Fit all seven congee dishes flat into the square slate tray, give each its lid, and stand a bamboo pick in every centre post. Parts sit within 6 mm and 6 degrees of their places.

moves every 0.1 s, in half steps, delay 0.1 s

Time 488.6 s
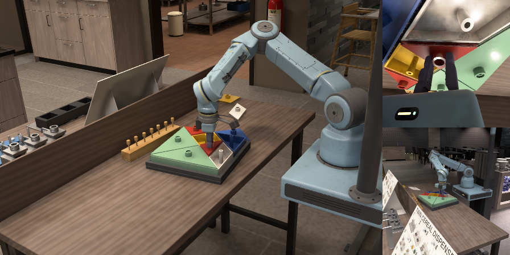C524 R507672584501600500478500402022e560592638

R500502500
hold
hold
R500498500500500500538
hold
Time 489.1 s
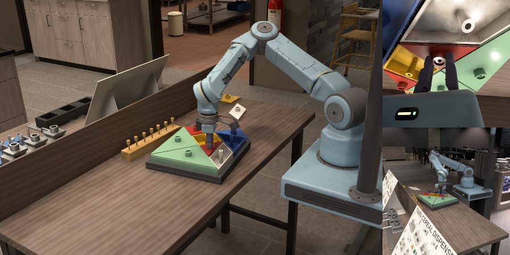C524 R507673584500600500478500402022e560592638

R500496500
R501496498
R499496498
R499492498
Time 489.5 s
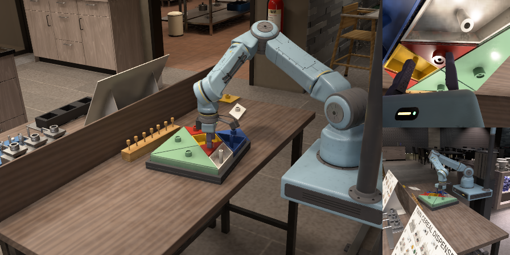C524 R507672584500600500478500402060e560592638

R501472502
R507456512e524474503
R524466546499502498500e549484524
R540488584499506496500e572498546
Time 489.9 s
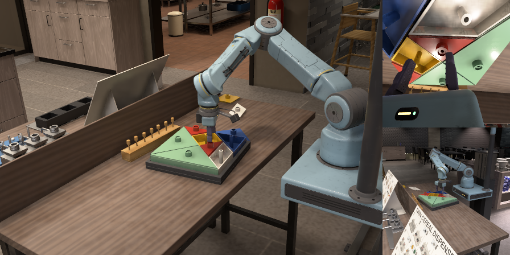C524 R508666586501600500478500402060e562588637

R549506605500506494500e583510553
R554516611498506493500e588520554
R554524609497506495500e588522548
R553530607499506496500e582528542
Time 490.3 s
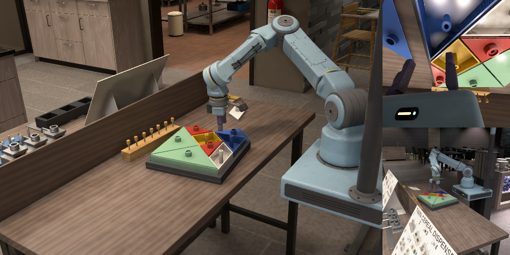C524 R520667609505600498473500404060e580590648

R547536597500506494500e571536537
R539540582499506496500
R527540558
R514534531501502498500
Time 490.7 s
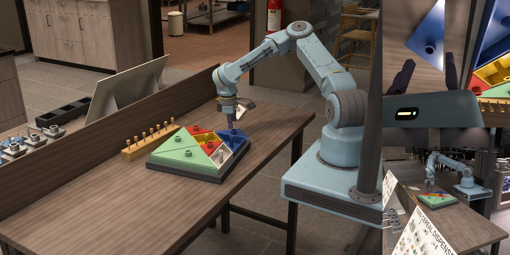C524 R530676628508600497469500405060e597597656

R505520512
hold
hold
hold
R501516504500500500460
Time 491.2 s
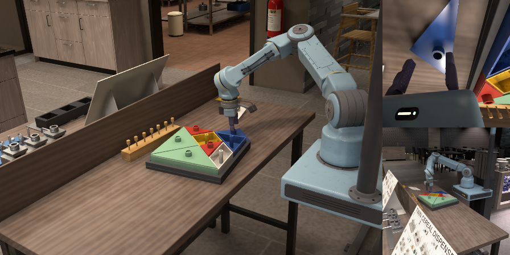C524 R532679631509600497469500405060e599600658

R502530509500500500460
R502524507500500500460
R501510502500500500460
R500502500500500500460
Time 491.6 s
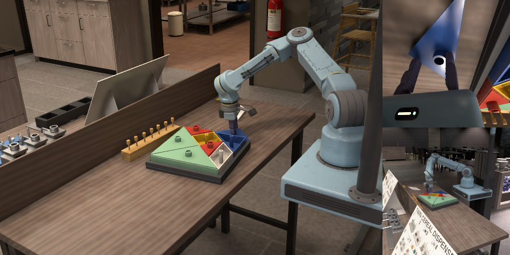C524 R532683632509600497469500405042e599603659

R498498499500500500472
R500496500
R500492500e504500501
R499472496500502500500e505486497
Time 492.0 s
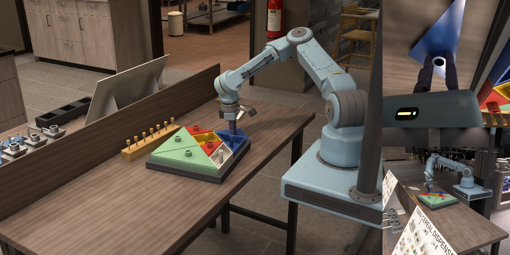C524 R532683632509600497469500405022e599603659

R498448487500508500500
R494430461500522500500
R488422434500538500500
R483432414500550500500e467414449
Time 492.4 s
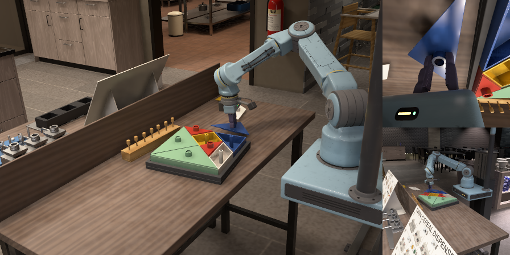C524 R531673628508600496461500408022e599595656

R484452404500558500500e459426447
R484476404498556499500
R485498413498550499500
R488516438500536500500
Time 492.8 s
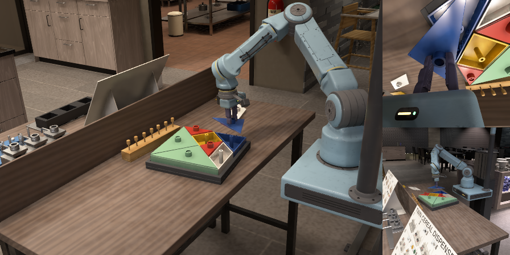C524 R527662608506600494428500431022e590578644

R493526467500520500500
R498520487498510499500
hold
hold
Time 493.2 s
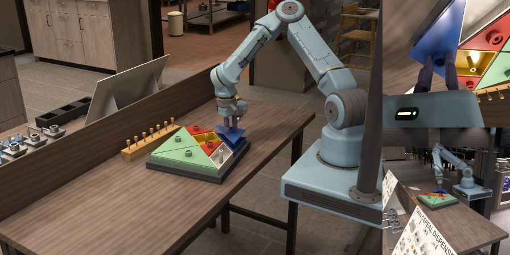C524 R525666599505600492416500446022e583575640

hold
R500502500
R501504498
R501506498
R500510500
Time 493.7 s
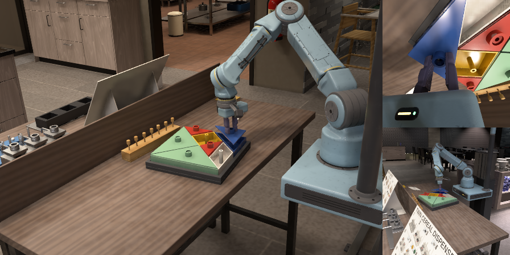C524 R525667599505600492416500446022e582576640

R500512500
R500510500
R502510501
R502512501
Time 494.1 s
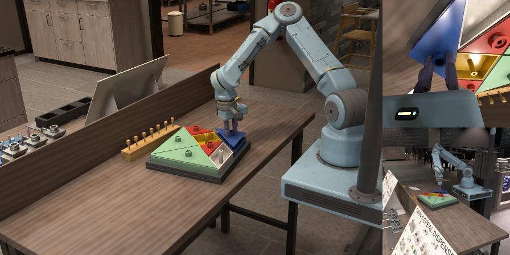C524 R525669599505600492416500446022e581577641

R500512500
R500510500
R500508500
R500506500
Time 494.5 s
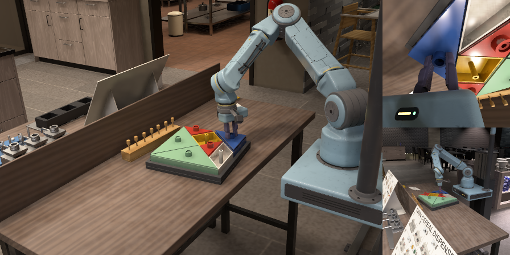C524 R525672599505600492416500446022e580579641

hold
hold
R500500500500500500538
R500498500
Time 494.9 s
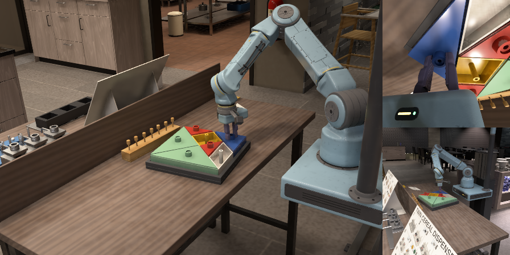C524 R525673599505600492416500446022e580579642

hold
R500496500
R498496499
R498496499
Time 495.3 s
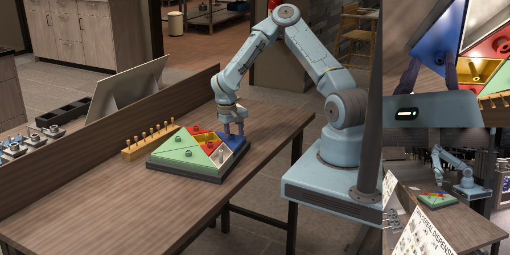C524 R525672599505600492416500446056e580579641

R498492499
R500474500e511490497
R499458510
R500468550503498503500
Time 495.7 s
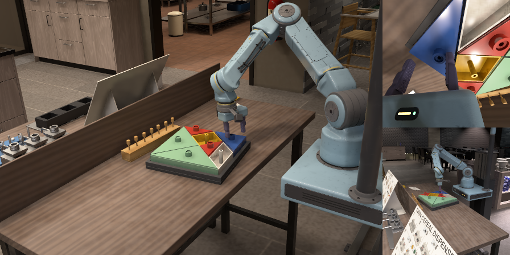C524 R525669599505600492416500446060e581577641

R502488588507498504500
R506502612507498504500
R504506618507498504500e554528536
R503510621509498507500e552534538
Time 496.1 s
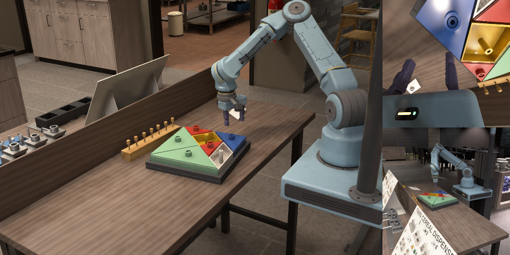C524 R526665615503600496417500445060e591577644

R503510621509498507500e547534532
R505510622509498507500
R503512621509498507500
R503512620509498505500
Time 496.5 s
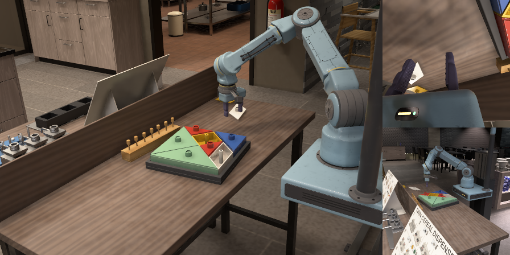C524 R527667642499600502418500443060e602585651

R501512619509498505500e526544524
R501514619509498507500e524550526
R503514620509498507500e519550522
R503514620509498507500
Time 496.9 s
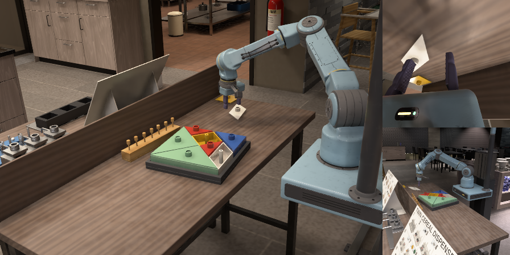C524 R529670669495600508419500442060e608594657

R501514621509498507500
R501514621509498507500
R501514619509498507500
R501516621509498507500e484564514
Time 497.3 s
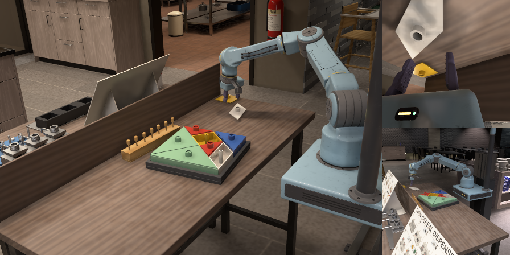C524 R530673695490599513420500440060e609605660

R500516616509498507500
R500516608509498507500
R498514593509498507500
R497512568507498504500
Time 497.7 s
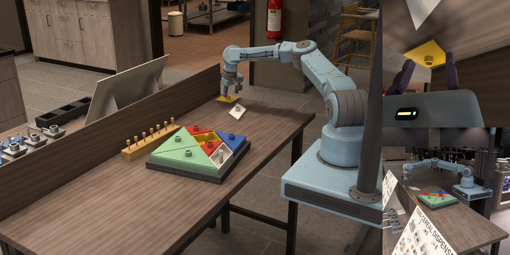C524 R532677721486597518421500439060e604618663

R497510547
R495504524
hold
R498500499
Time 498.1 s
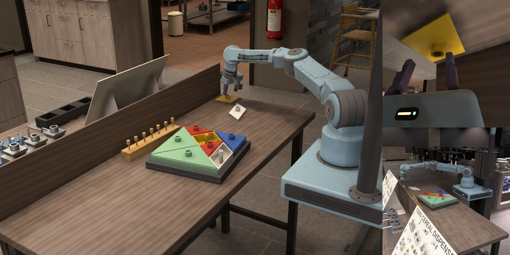C524 R532679732484596521422500438060e596624663

hold
R500504500502500501460
R503516503502500501460
R507528506500502500460
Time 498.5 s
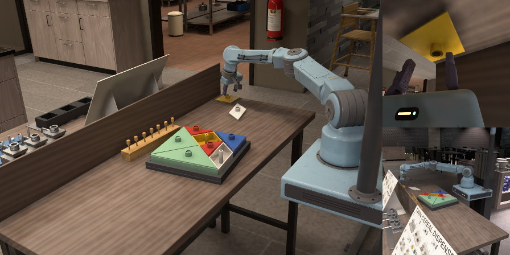C524 R532679732484596522422501438060e597624663

R505524505499502502460
R502508501499500502462
hold
hold
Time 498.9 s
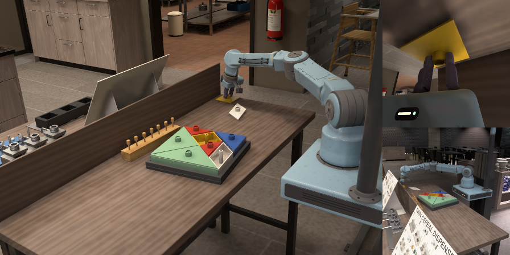C524 R533683733483596522421500439023e597627663

R500498500
R499494498
R496478484500502500500
R491464464500504500500
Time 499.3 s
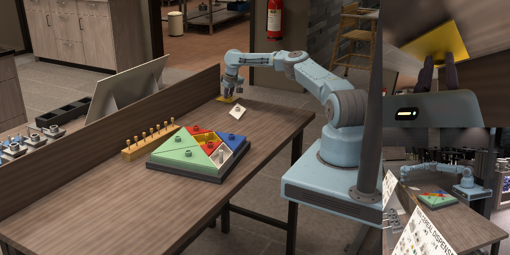C524 R533683733483596521421500438022e598626663

R485460435500508500500
R482466412500512500500
R478468394500514500500e527436493
R477472385498516499500
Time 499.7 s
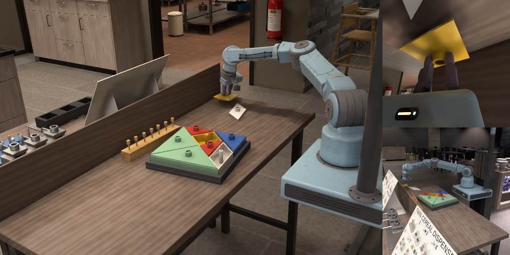C524 R530675719484596523418500443022e604615662

R472476378498518499500
R473476376498518499500
R473478376498516499500e479434473
R473482376500516500500e469438470
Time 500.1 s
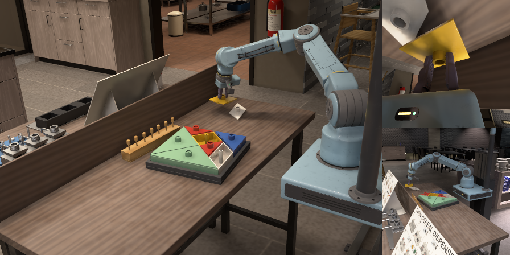C524 R524669693487596525411500455022e605599658

R472482373500518500500e458438465
R472482373498518499500e451440461
R471486375498516499500e444446457
R471488375500516500500e438450453
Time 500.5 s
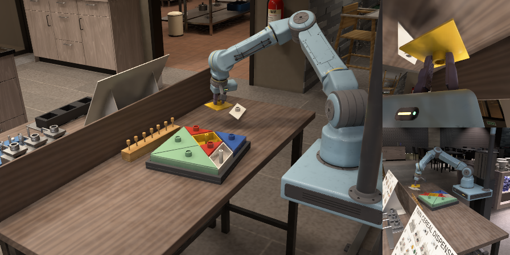C524 R518666666491596526406500467022e597585651

R472488373500518500500e435454450
R472490373498518499500e430458445
R471494375498516499500e429466442
R472496373500516500500e428472438
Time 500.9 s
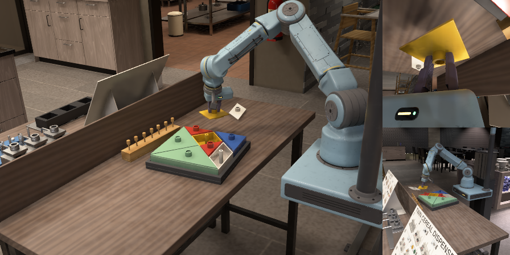C524 R511663639494596527402500480022e583575640

R475500383501516498500e430480438
R476504393500514500500e435488444
R483512422500510500500
R490518449498508499500
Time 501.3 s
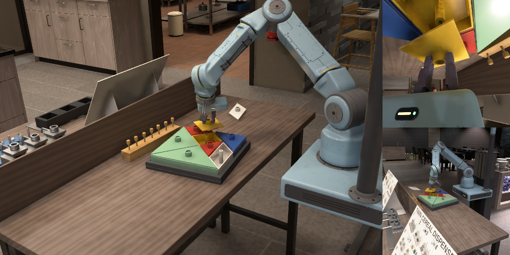C524 R504663613498596528400500492022e568570627

R494514476
hold
hold
hold
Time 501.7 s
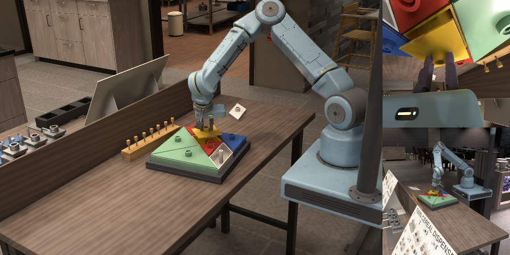C524 R503666606499596527400500496022e562571624

hold
R500500500502500501500
R499502502
R500506500
R502510501
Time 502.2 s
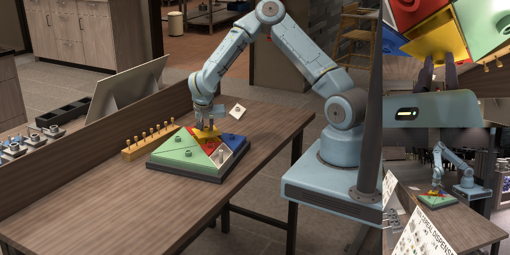C524 R503666606499596528400500496022e562571624

R500510500
R500510500
R500510500
R500510500
